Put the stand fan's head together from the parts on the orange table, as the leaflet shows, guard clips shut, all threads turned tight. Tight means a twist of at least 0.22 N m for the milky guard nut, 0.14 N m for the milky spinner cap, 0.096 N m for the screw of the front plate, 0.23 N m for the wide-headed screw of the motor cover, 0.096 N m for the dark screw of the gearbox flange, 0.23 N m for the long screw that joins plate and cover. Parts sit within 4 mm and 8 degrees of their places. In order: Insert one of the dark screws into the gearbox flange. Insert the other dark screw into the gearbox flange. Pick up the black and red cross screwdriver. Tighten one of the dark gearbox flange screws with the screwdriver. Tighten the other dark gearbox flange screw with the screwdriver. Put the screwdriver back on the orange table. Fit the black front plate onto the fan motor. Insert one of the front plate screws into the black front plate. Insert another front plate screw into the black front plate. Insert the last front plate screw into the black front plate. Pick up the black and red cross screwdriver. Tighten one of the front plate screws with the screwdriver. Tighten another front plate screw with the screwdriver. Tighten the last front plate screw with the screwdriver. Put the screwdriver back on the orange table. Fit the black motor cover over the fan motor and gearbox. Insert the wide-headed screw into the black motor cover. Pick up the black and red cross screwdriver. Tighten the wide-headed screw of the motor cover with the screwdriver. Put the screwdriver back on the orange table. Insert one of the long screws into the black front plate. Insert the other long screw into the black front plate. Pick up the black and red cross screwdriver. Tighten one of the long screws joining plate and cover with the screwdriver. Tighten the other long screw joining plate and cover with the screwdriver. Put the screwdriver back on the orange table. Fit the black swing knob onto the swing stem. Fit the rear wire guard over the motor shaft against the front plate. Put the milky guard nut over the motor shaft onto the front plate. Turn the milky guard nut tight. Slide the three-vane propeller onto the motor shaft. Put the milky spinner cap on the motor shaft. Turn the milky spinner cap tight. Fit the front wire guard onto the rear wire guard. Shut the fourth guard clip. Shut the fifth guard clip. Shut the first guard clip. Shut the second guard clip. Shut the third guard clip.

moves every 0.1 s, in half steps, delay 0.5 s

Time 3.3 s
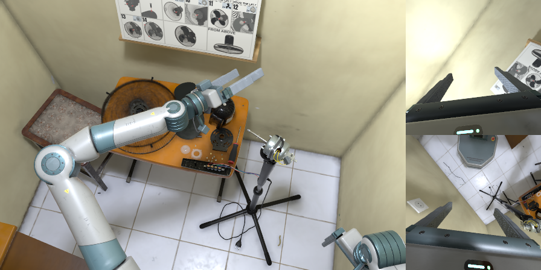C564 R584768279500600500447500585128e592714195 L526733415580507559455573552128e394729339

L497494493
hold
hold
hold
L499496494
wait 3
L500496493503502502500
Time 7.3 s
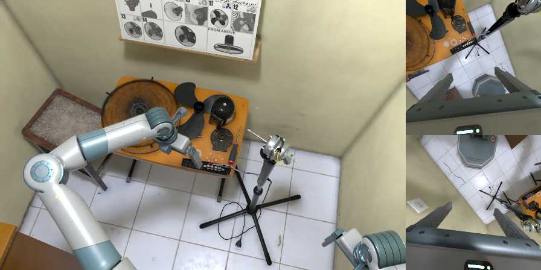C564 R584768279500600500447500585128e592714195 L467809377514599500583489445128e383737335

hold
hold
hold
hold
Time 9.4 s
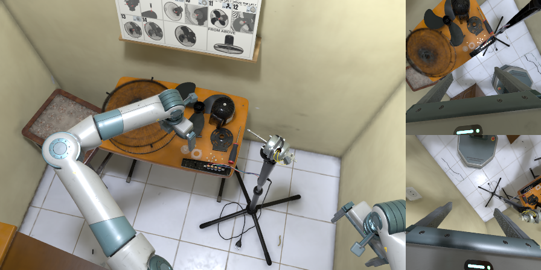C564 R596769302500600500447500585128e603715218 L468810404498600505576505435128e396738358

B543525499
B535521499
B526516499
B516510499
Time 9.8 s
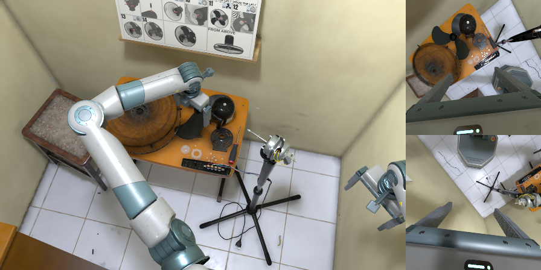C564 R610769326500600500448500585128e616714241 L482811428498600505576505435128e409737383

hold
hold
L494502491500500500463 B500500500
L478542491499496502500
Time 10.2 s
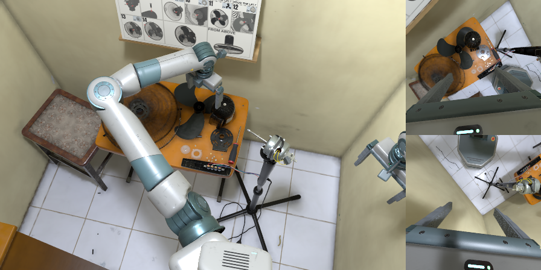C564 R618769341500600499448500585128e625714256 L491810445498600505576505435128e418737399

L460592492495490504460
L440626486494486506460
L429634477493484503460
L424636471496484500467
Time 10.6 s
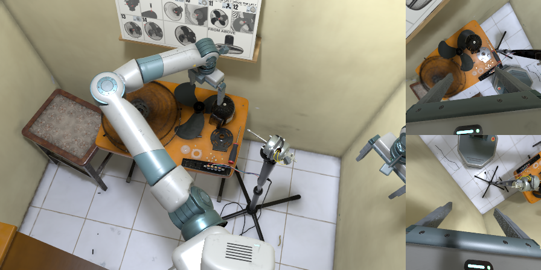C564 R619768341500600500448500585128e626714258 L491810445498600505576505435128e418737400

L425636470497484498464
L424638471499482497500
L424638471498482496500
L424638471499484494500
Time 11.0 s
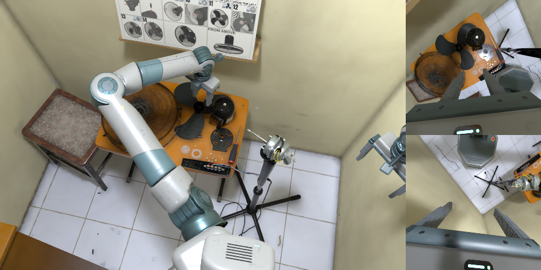C564 R619769343500600499448500585128e626714259 L484827444495600502579505439048e417737399

L426628471501486494500
L445592475501490494500
L467550484502494497503
hold
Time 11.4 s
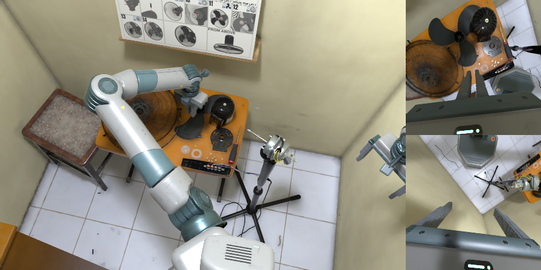C564 R619768343500600500448500585128e626714258 L473849440497600500585503447012e415736398

L495504497502498501496
hold
L499498497500500500500
hold
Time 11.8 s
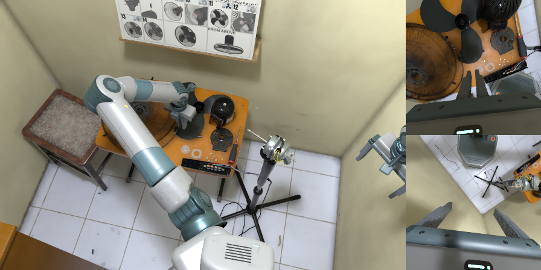C564 R619768343500600500448500585128e626714258 L463866437500600500588500452015e415738399

hold
hold
hold
L547518485499492502500
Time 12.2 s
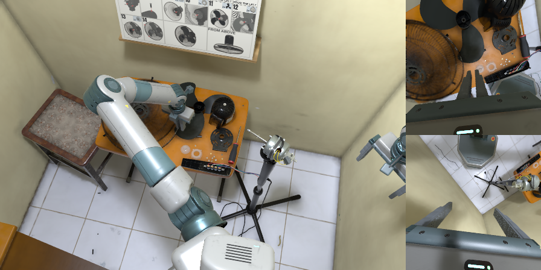C564 R619768343500600500448500585128e626714258 L463866436500600500588500453011e415739399

L596538468497484501500
L636556455496478502500
L651560451497474501500
L657560449500470500500
L653560447503468499500
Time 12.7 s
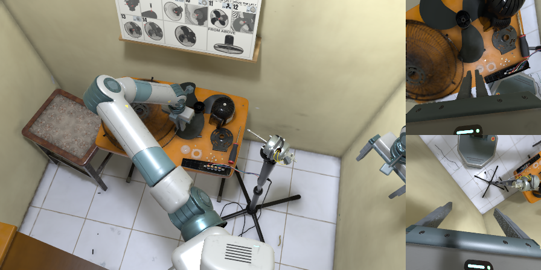C564 R619768343500600500448500585128e626714258 L463866436500600500588500453011e416739399

L642566450504470498500
L624572457504472498500
L586582471504480498500
L548586483
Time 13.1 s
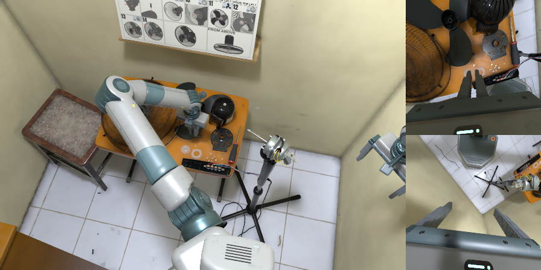C564 R619768343500600500448500585128e626714258 L483875430499600498593500464011e423756408

L518566490
hold
hold
hold
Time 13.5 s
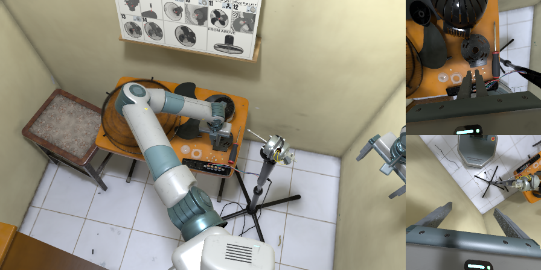C564 R619768343500600500448500585128e626714258 L505886423500600499598500479011e433777414

hold
hold
hold
hold
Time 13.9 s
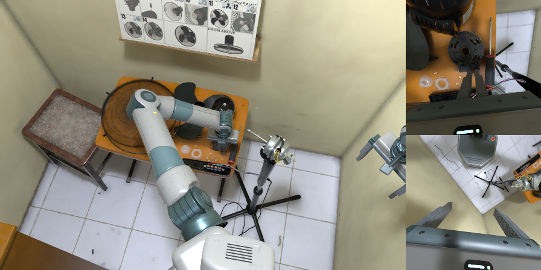C564 R619768343500600500448500585128e626714258 L508896422500600500598500482011e436784415

L500498500
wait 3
L499498487
L498500477
L496508476
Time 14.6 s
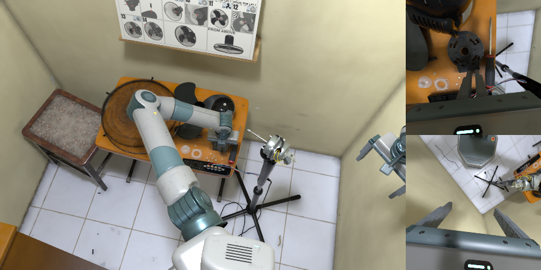C564 R619768343500600500448500585128e626714258 L509896422500600500598500482011e436784415

L496514483
L498514492
hold
hold
hold
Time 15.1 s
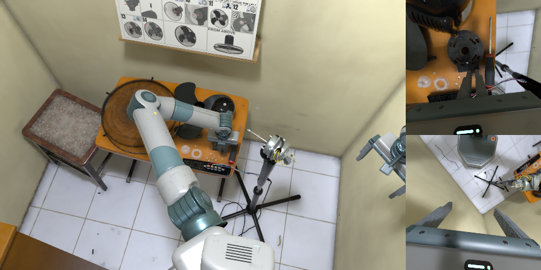C564 R619768343500600500448500585128e626714258 L508897420500600500598500482011e436784414

hold
L499506494
L499514494
L499514494
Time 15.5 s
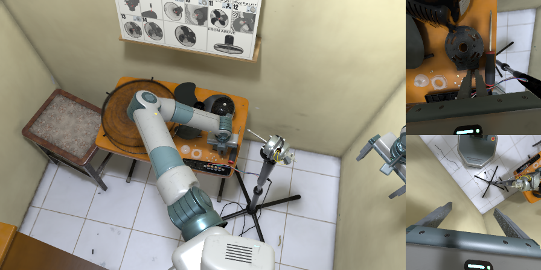C564 R619768343500600500448500585128e626714258 L508899419500600500598500482011e437785414

hold
hold
hold
hold
L501500498
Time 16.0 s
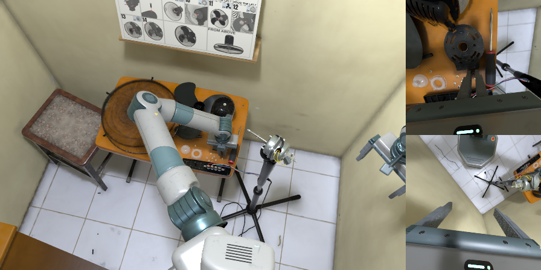C564 R619768343500600500448500585128e626714258 L508901418500600500598500482011e437786414

hold
hold
L500498500
hold
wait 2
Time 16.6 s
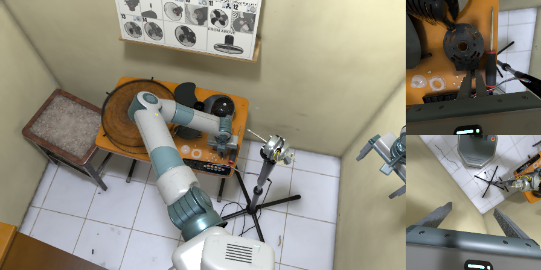C564 R619768343500600500448500585128e626714258 L508901418500600500598500482011e437787414

L499506497
L499512497
L499512497
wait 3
L498502499
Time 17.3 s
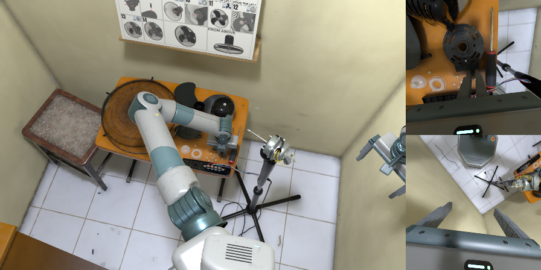C564 R619768343500600500448500585128e626714258 L508902419500600500598500482011e437787414

L498496499
L498490499
L498486499
L499484497
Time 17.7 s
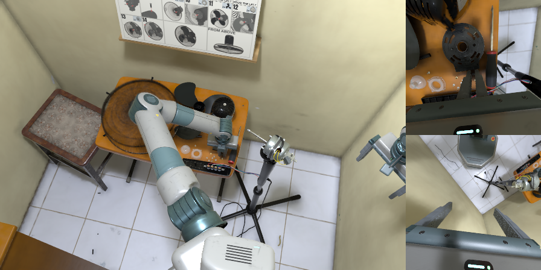C564 R619768342500600500448500585128e626714259 L508902418500600500598500482011e438788414

hold
hold
hold
hold
L500500500
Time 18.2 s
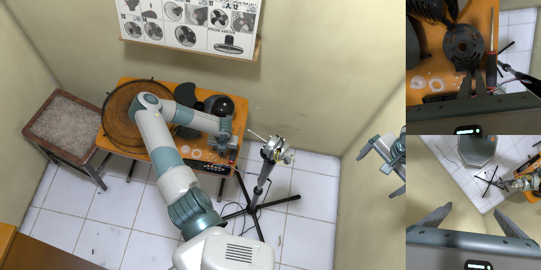C564 R619768343500600500448500585128e626714258 L508901419500600500598500482011e437787414

L500502500
hold
L499500497
hold
hold
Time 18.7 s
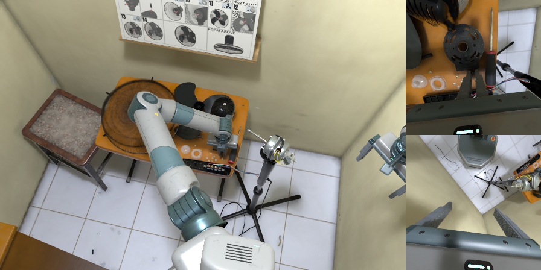C564 R619768343500600500448500585128e626714258 L508901419500600500598500482011e437786414

L499498497500500500497
hold
L499498497500500500497
hold
hold
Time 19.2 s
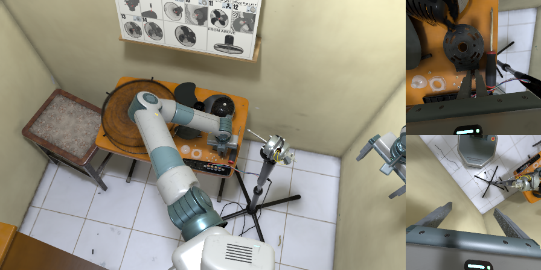C564 R619768343500600500448500585128e626714258 L508901419500600500598500482011e437787414

hold
hold
hold
R493514550517520503496
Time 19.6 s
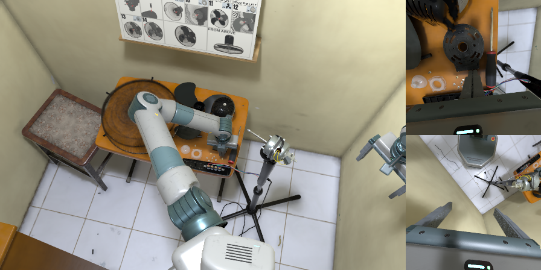C564 R619768343500600500448500585128e626714258 L508901418500600500598500482002e437787414

R488530606534538507500
R484544650547554508496
R484548669552562511500 L500494500
R479548673554566519496e497548550 L500468500
R476546671555566529500e500558549 L503438499
R474542663555564541496e505566545 L517406506499504494500
R475540654552562549500 L538386512495508490500
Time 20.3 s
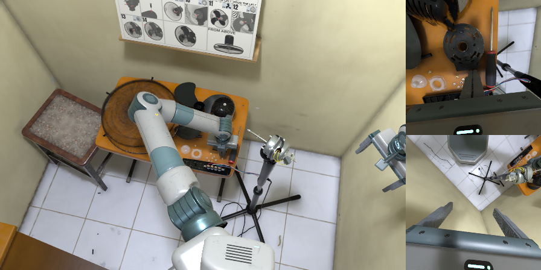C564 R618772355499599512462488592120e626718262 L508901418500600500598500482002e437787414

R474536644548560558496 L564374521492514483500
R473534634546558566500 L582368528489518476500
R471530621542554573496 L597366530487522471500
R471528607538550578500 L603364527490524468500
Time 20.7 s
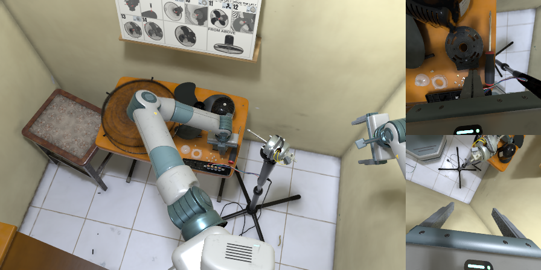C564 R615780382496591540498460592112e626725270 L509894419501600500598499482002e436782414

R473522592534546582496 L609364518491526466500
R475520578531544586500 L612364509491528466500
R476518565528540591496 L614366498492528464500
R477516552526536594500 L615368489492528464500e542516517
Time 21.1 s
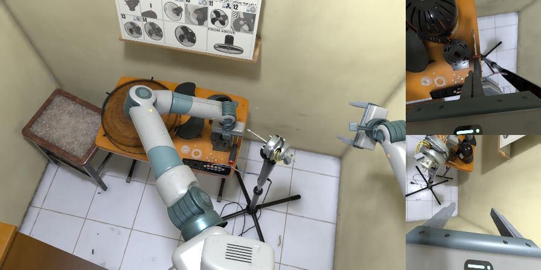C564 R611786404485575564541446573104e627739276 L520874423511599494596488474002e434776415

R479512537522532596496 L616370480493530462500
R482510522521528598500 L615370470493532462500
R485506505517524600496 L612370457493534462500
R487506487516520602500 L609370443493534462500
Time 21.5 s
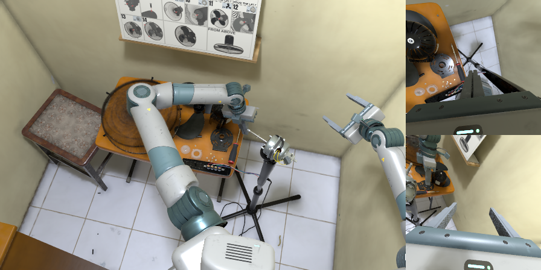C564 R607790418473553580578463551096e629756278 L538853426527595486587469462002e437776416

R492502467515514604496 L604374428493536462500
R493500444515510604500 L596376414494538464500
R495496417515504604496 L586382400493540465500
R499492388516498602500 L577386388494542468500
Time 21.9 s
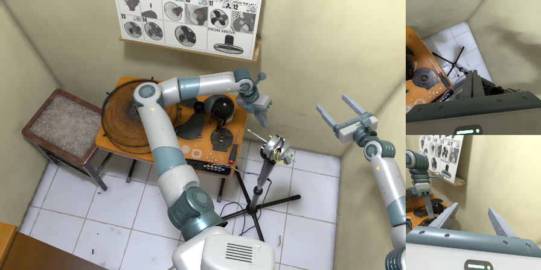C564 R603792424465527590594506534088e630776277 L556834422542587476572451450002e444779419

R500488361518490592496 L568390375494544468500
R501484340521484577500 L559396367493544470500e585520511
R500480326521480560496 L552400360493544470500e585518508
R499478320521478549500 L545404356493544470500e588518506
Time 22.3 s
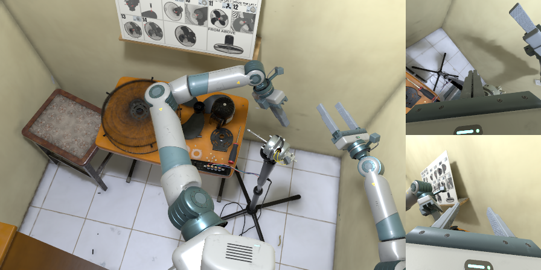C564 R602793417465499593579554530080e629801269 L572814410552577463549438439002e455783421

R496476318521478534496 L540408353493544470500e595520503
R493476319521480523500 L537410351493544470500
R491476318523480512496 L532412350493544470500
R489476321522482507500 L527416354492542471500
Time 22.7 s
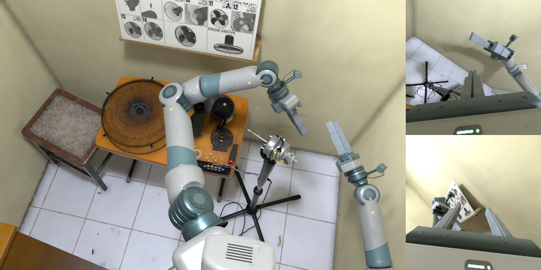C564 R602791395465475590545580540072e624827251 L582798390554567448523429433002e468786423

R481470345521482501496 L517438393495530478500
R473462377519484500500 L509464437
R462454441514488500496 L501484475497506493500
R457452497 L498494492
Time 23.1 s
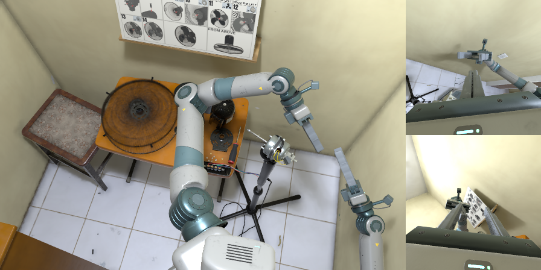C564 R602788367462460583527581552064e619841230 L588784367549556434495426433002e483789423

R466462521506496499496
hold
R491492506500500500496
R497496498500500500500
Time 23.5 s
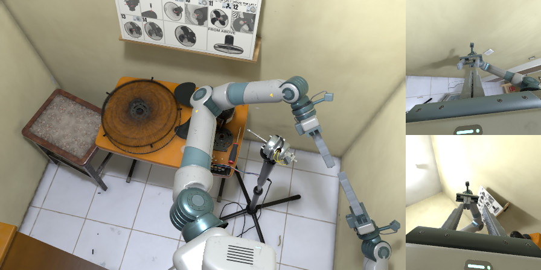C564 R599784347456452576521576561056e615846217 L591776354545550426480425436002e492790422

R498496496500500500496
hold
R499498497500500500496
hold
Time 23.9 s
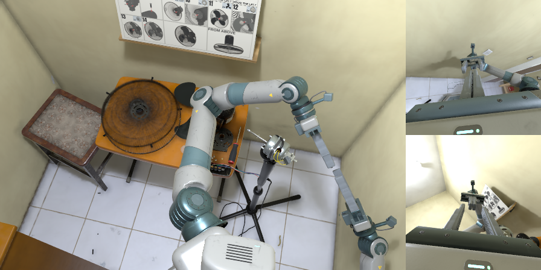C564 R595779350455450574520575563048e616845222 L591776354545549426479425437002e492791422

R500498496500500500496
R499496494
R499496494500500500496
hold
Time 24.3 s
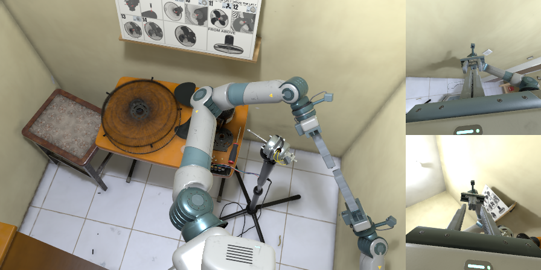C564 R595779350455450574520575563040e616845222 L591776354545549426479425437002e492791422

R499498497500500500496
hold
R499498497500500500496
hold
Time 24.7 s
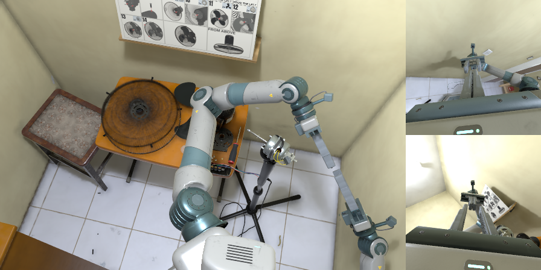C564 R595779350455451574520575563032e616845221 L591776354545549426479425437002e492791422

R498498496501500498496
hold
R499498497500500500496
hold
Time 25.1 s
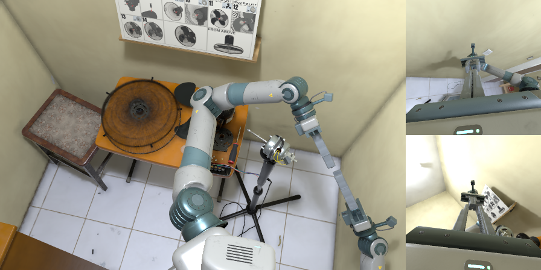C564 R595779350455451574520575562024e616845221 L591776354545549426479425437002e492791422

hold
hold
R493492503
R489486510
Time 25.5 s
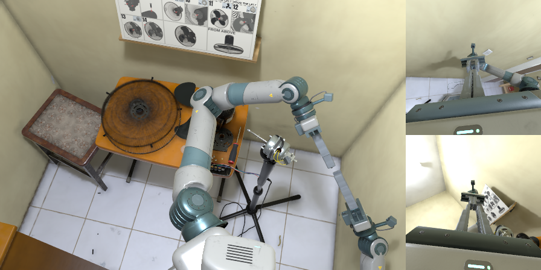C564 R595779350455451574521575563016e616845221 L591776354545549426479425437002e492791422

R484480518503500499497
R484480518
R487484513
R491490506500500500500
hold
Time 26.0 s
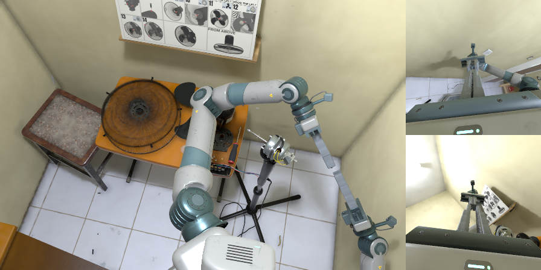C564 R594778351455451574520575562016e617844222 L591776354545549426479425437002e492791422

hold
R499498497
hold
hold
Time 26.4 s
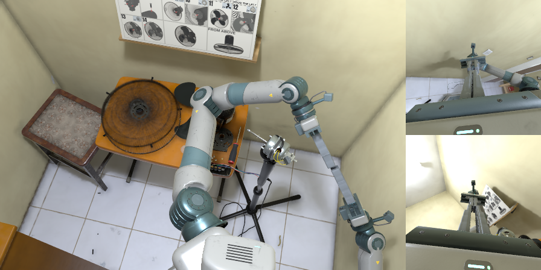C564 R592776354455450574521575563013e617844226 L591776354545549426479425437002e492791422

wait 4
R497494501
R495492504
R494492506
hold
hold
hold
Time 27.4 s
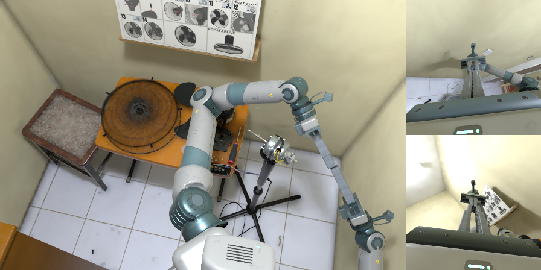C564 R592776354455450574521575563013e617843226 L591776354545549426479425437002e492791422

R501500494
R504502490
hold
hold
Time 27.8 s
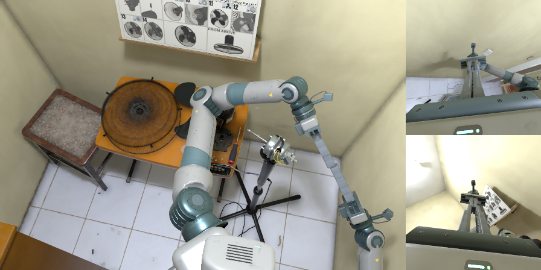C564 R592775355455450574520575563013e617843227 L590776354545549426479425437002e492791422

hold
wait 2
R498496499
hold
hold
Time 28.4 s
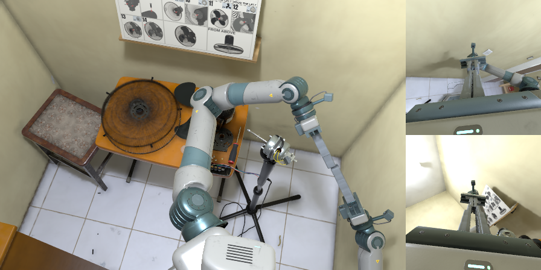C564 R592776354455450574521575563013e617843226 L591776354545549426479425437002e492791422

hold
hold
R498498496500500500497
R498498496500500500497
R498498496500500500497
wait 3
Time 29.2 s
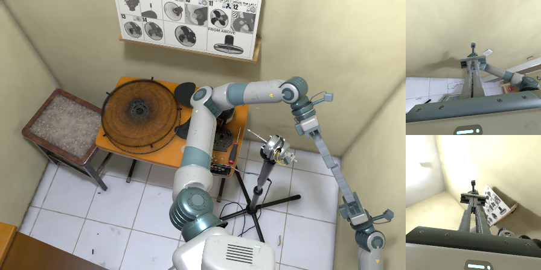C564 R592775354455450574521575563013e617843226 L591776354545549426479425437002e492791422

R499498497500500500497
hold
hold
R500498496500500500506 L499498497502500501511
hold
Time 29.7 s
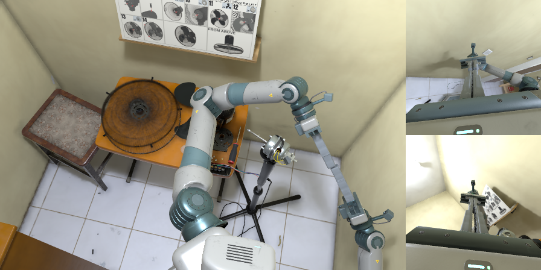C564 R592775354455450574521575563006e617843226 L591776354545549426479425437002e492791422

hold
L499498497500500500500
hold
hold
hold
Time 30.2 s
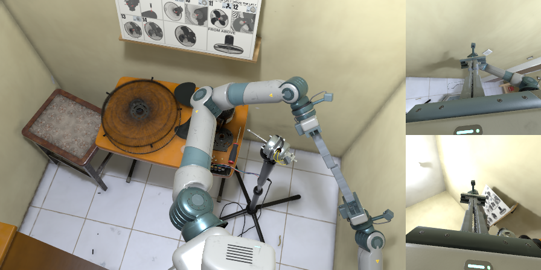C564 R592776354455451574521575562006e618843226 L591776354545550426480425437013e493791422

hold
hold
hold
L499500494
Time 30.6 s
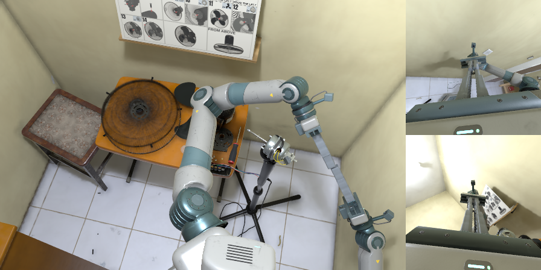C564 R592776354455451574521575562006e618843226 L591776354545550426480425437013e493791422

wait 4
R506508483 L493490507
R514516471 L487482518
R514516471 L479476527
R508508479 L478476528
L485482521
hold
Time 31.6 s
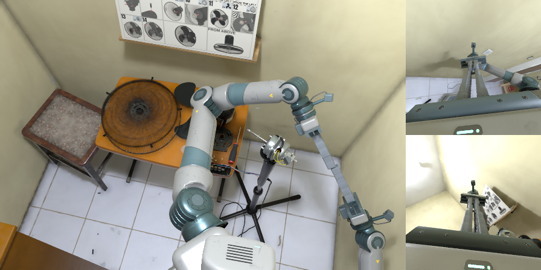C564 R592776354455451574520575562006e618843226 L591777354545550426480425437013e492791422

L496494502
hold
hold
hold
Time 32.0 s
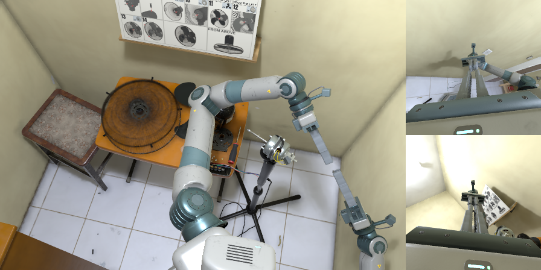C564 R594778351455451574520575562006e617844222 L588774358545550426480425437013e490789423

R499498497
R499502502498498499500
R497512512493494500500
R491530530485486502500e517480522
